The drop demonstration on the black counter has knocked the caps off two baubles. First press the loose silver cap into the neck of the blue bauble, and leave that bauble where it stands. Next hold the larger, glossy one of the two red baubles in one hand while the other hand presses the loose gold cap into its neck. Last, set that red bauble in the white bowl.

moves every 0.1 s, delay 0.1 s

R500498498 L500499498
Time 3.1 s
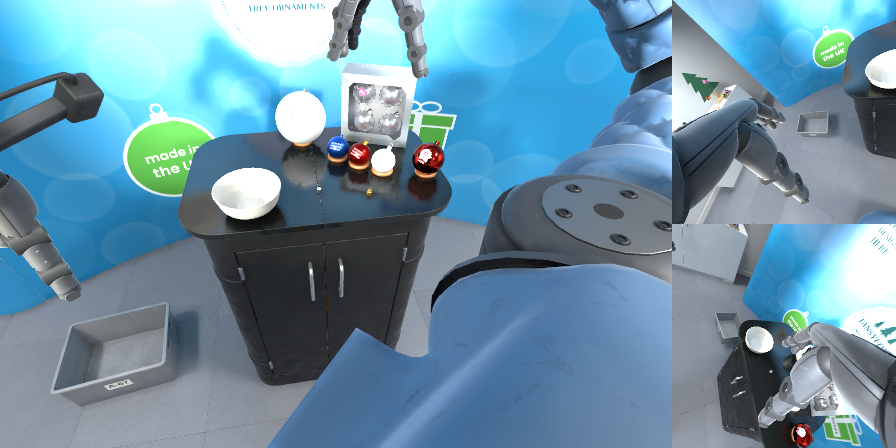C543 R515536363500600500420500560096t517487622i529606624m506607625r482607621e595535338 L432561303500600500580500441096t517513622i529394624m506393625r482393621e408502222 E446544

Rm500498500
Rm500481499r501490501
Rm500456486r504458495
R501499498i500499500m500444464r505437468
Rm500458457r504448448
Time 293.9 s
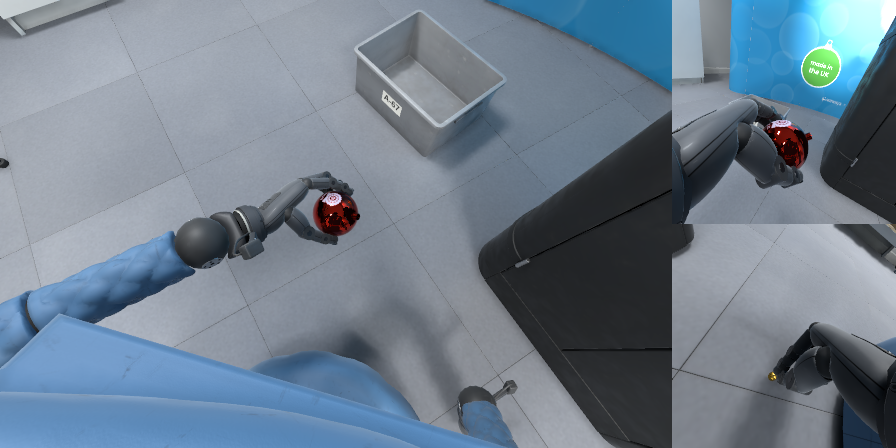C569 R583735210506598520531517406000t513541622i524548624m506544574r487541566e556613203 L500634305580559489475516404071t517493623i528407625m506405624r484411621e391599247 E515569

Rt502500500m500500499 Li499526499m499513499
Rr500500499 Li499525499m499513499
Rm500500499 Li499525499m499513499
Rm500500499r500500499 Li499525499m499513499
Rm500500499r500500499 Li499525499m499513499
Rt502500500m500500499 Li499525499m499513499
Rr500500499 Li499525499m499513499
Li499525500m499513500
Rm500500499 Li499525500m499513500
Rr500500499 Li499525499m499513499
Li499526499m499514499
Li499526499m499514499
Rt501500499 Li499526499m499513499
Rm500500499 Li499526499m499513499
Li499526499m499513499
R500498500t502499500i501504501 Li499525499m499513499
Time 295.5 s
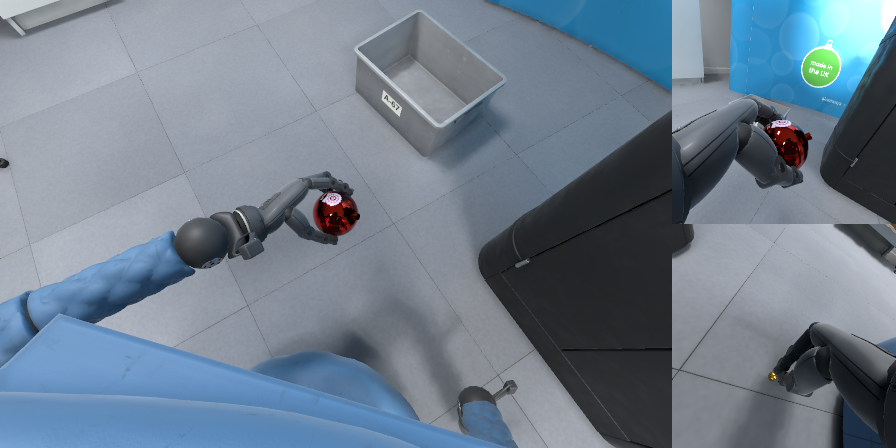C569 R583735210506598520531517406000t512541621i524548624m506544570r487541563e556613203 L500634305580559489475516404071t517493623i528407625m506405624r484411621e391599247 E515569

R500497500t502494501i501510502m500500502r500500502 Li499525499m499513499
R500496499t501488501i501516502m500500504r500500503 Li499526499m498513499
R500495499t501488501i502520503m500500505r500500504 Li499525499m498513499
R500496500500498500500t501492501i501511500 Li499525499m498513499
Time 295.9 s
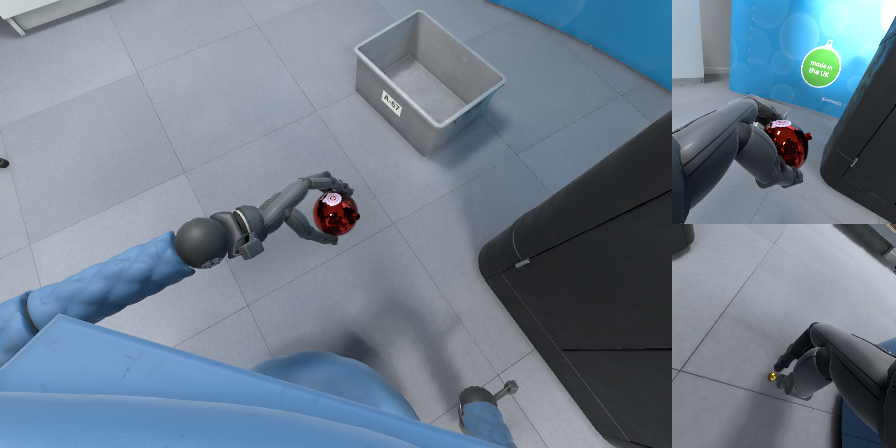C569 R583734210506598520531517406001t514533622i524557626m506544573r487540565e555613202 L500634305580559489475516404071t517493623i528407625m506405624r484411621e391599247 E515569

R500498501499494500500t501497501i500504499 Li499525499m498513499
R501498501498489501500t501500501i500499499 Li499525499m498513499
R502498501497486501500t501501500i500499499 Li499525499m498513499
R501498500497484501500i500499499 Li499525500m498513500
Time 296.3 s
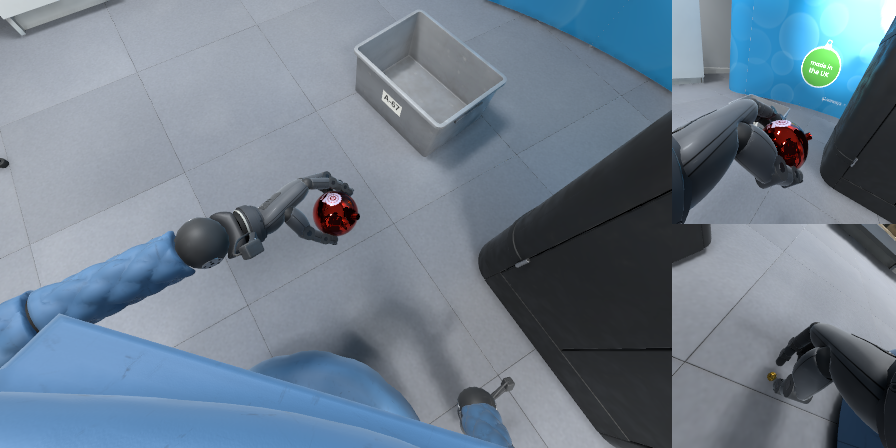C569 R583734211502598518542515410009t515528623i525565626m506544575r487540567e555612200 L500634305580559489475516404071t517493623i528407625m506405624r484411621e391599247 E515569

R501498501497484501500t501501500 Li499525500m498513500
R501499501497484501500i500499500 Li499525499m498513499
R501499501497484501500 Li499526499m498514499
R501498501496484501500t501501500i500499500 Li499526499m498514499
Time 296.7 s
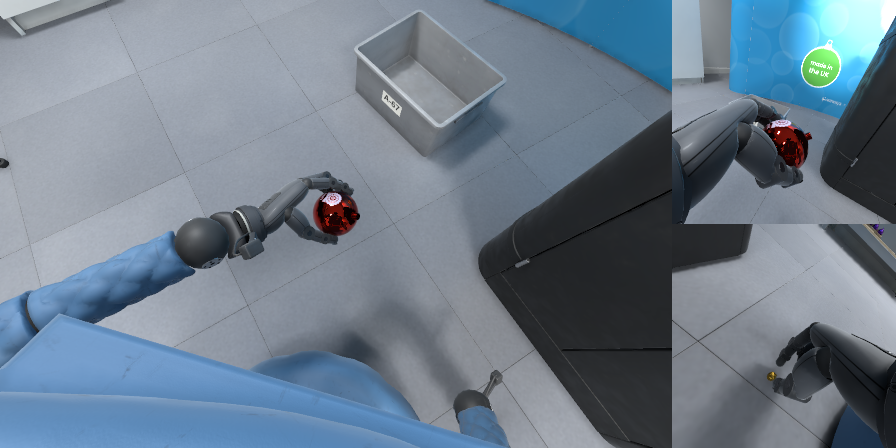C569 R583734211497599513562512423007t516529623i525563625m506544575r487540567e555612199 L500634305580559489475516404071t517493623i528407625m506405624r484411621e391599247 E515569

R501498501497484502500i500499500 Li499526499m498513499
R501498501497484502500 Li499526499m498513499
R501499501497484501500 Li499526499m498513499
R501499501497483501500 Li499525499m498513499
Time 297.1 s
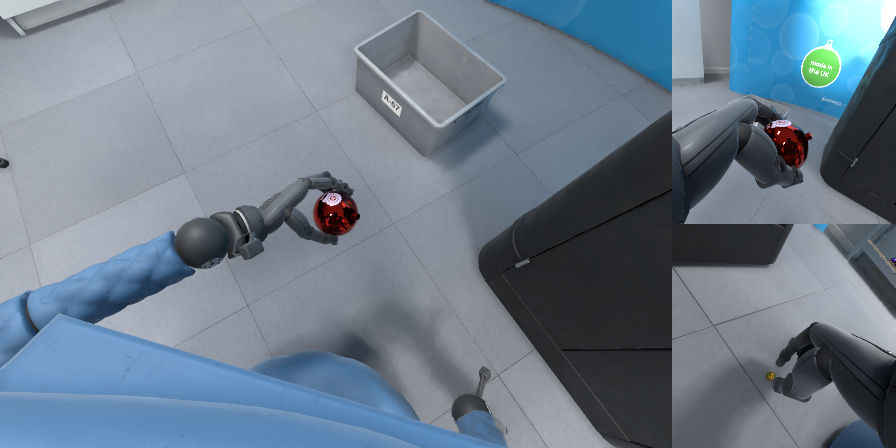C569 R584733211492600506579510440006t516530623i525562625m506544575r487540567e556612197 L500634305580559489475516404071t517493623i528407625m506405624r484411621e391599247 E515569

R501498501497483501500 Li499525499m498513499
R500498501497486501500 Li499525499m498513499
R501499501498490501500 Li499525499m498513499
R501499500499494501500 Li499525499m498513499
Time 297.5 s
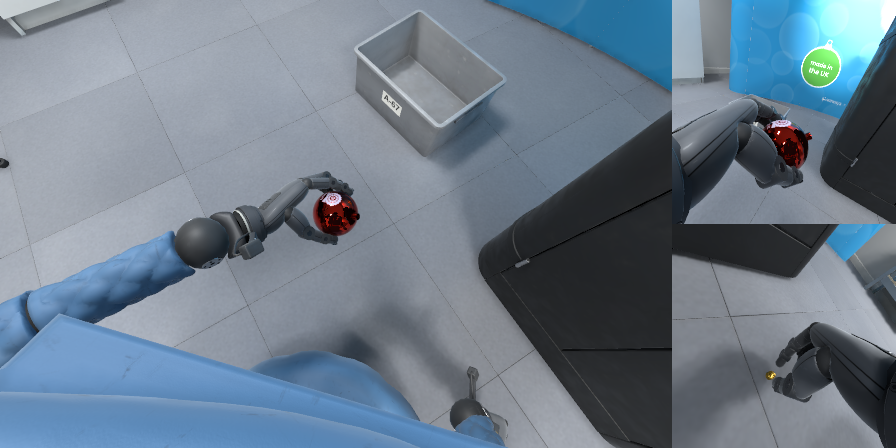C569 R584733211490599499591509459006t516530623i525562625m506544575r487540567e556612195 L500634305580559489475516404071t517493623i528407625m506405624r484411621e391599247 E515569

R500499500500497500500 Li499525500m498513500
Li499525500m498513500
R500499500500500500500 Li499525499m498513499
Li499526499m498514499
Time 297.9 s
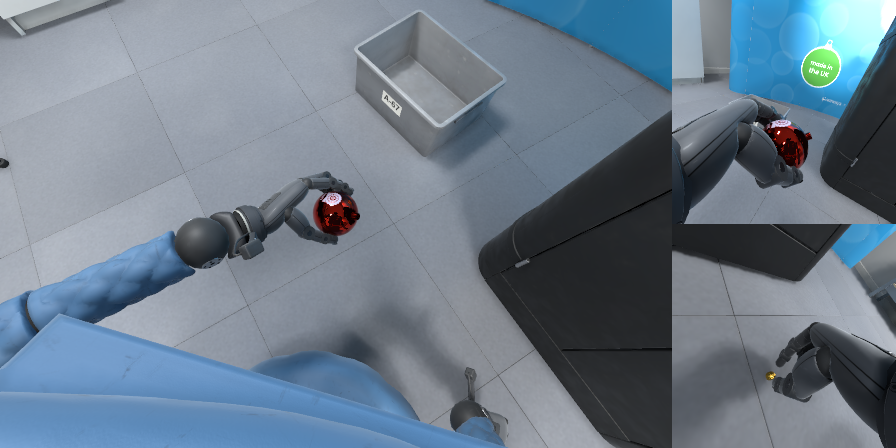C569 R584733211490599498593509463006t516530623i525562625m506544575r487540567e557612194 L500634305580559489475516404071t517493623i528407625m506405625r484411621e391599247 E515569

Li499526499m498514499
R500499500500504500500t501500500i500498499 Li499526499m498513499
R500501500500512500500t501504499i500494498m500500499r500500499 Li499525499m498513499
R499503499500517500500t500501500i500499500m500500499r500499500 Li499525499m498513499
R499503499500518500500i500499500 Li499525499m498513499
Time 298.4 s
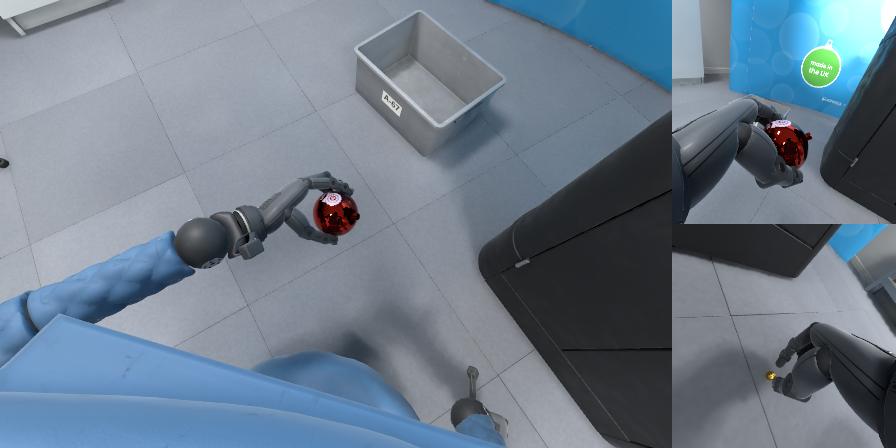C569 R584734211489599499589509456004t517531623i525560624m506544575r487541567e557612197 L500634305580559489475516404071t517493623i528407625m506405624r484411621e391599247 E515569

R499502500500514500500t500503499i500497499m500500498r500500499 Li499525499m498513499
R499501500t501508498i499492497m500500497r500500497 Li499525499m498513499
R499501499t500499501i500502501m500500501r500501500 Li499525500m498513500
R500501500500500500500t500500501i500501500m500500501r500500501 Li499525500m498513500
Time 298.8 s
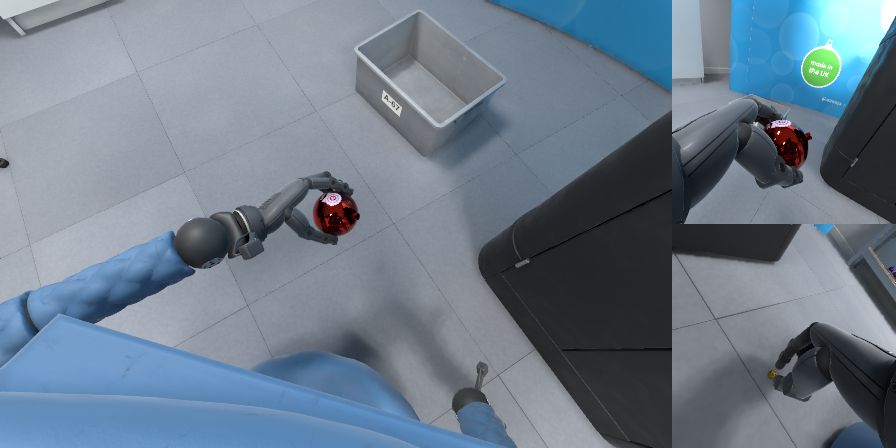C569 R584735211489599501579509439000t517534622i524556623m506544573r487540565e558613203 L500634305580559489475516404071t517493623i528407625m506405624r484411621e391599247 E515569

Rt500503499i500498499m500500498r500501498 Li499525499m498513499
Rt500498501i500503501m500500501r500500501 Li499526499m498514499
Li499526499m498514499
Li499526499m498513499
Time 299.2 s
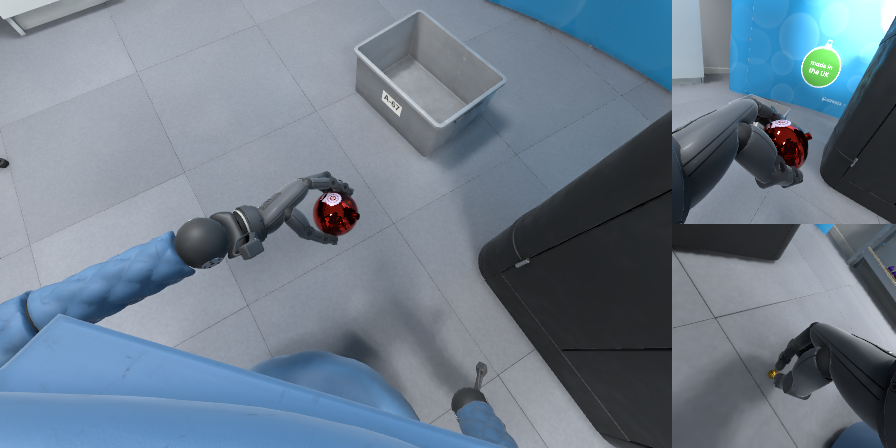C569 R584736211489599501579509439000t517536622i524556623m506544572r487541565e558613205 L500634305580559489475516404071t517493623i528407625m506405624r484411621e391599247 E515569

Li499525499m498513499
R500499500 Li499525499m498513499
R500500501 Li499525499m498513499
R500500501t500507500i500495500 Li499525499m498513499
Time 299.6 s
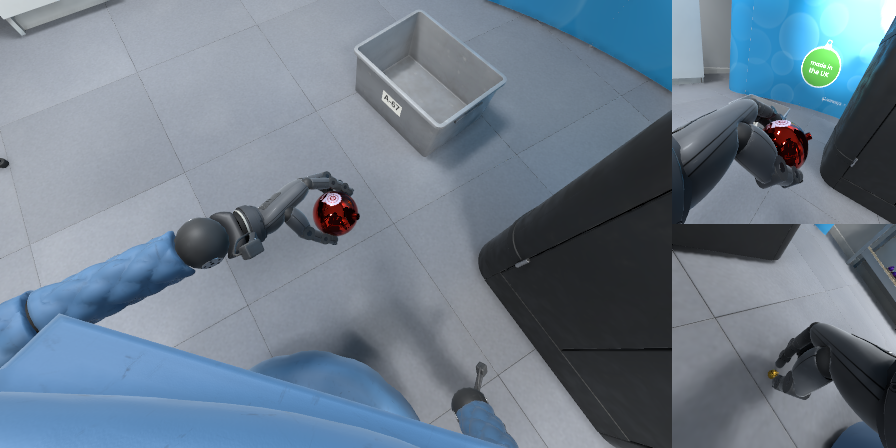C569 R584736211489599500579509439004t517532624i525560625m506544575r487540567e558613205 L500634305580559489475516404071t517493623i528407625m506405624r484411621e391599247 E515569

R500500500 Li499525499m498513499
R500500499t500507500i500495500 Li499525500m498513500
Rt500506500i499495500 Li499525500m498513500
R500499500i500495500 Li499525499m498513499
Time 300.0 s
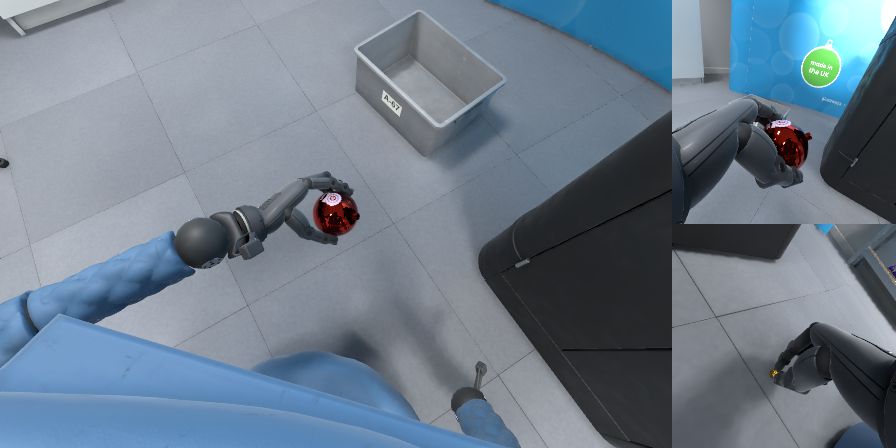C569 R584737211489599501579509439000t517539624i524556625m506544575r487540567e559613209 L500634305580559489475516404071t517493623i528407625m506405624r484411621e391599247 E515569

Rt500503499i500497499 Li499526499m498514499
R500499500t501507497i500494497m500500499r500500499 Li499526499m498514499
Rt501511496i499491496m500500497r500500497e502500503 Li499525499m498513499
R500499500t502511496i499491496 Li499525499m498513499
